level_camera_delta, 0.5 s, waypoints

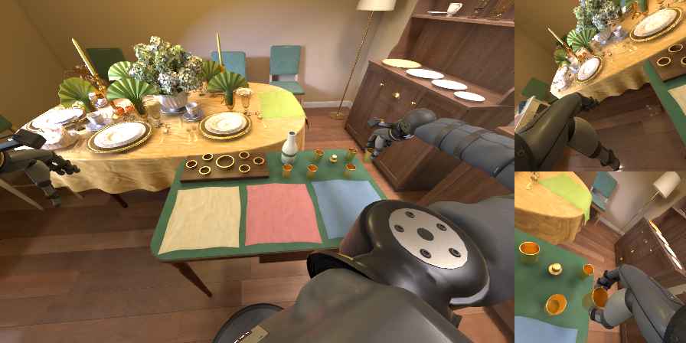R 462 439 546, 0 100 0, 23 0 97, 31, tips 16 22 124, 24 68 126, 6 68 125, -10 42 56, -22 41 51. L -489 333 286, 0 100 0, 39 0 -92, 96, tips 15 12 123, 21 -106 124, 4 -106 125, -13 -107 122, -28 -104 102. Base. Head -38 45. Camera 1356, 0 71 71, 100 0 0

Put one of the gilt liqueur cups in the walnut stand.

R334471469501472501485t501517496i499491498m500492497r500500500l500500500 L500500500 B500500500
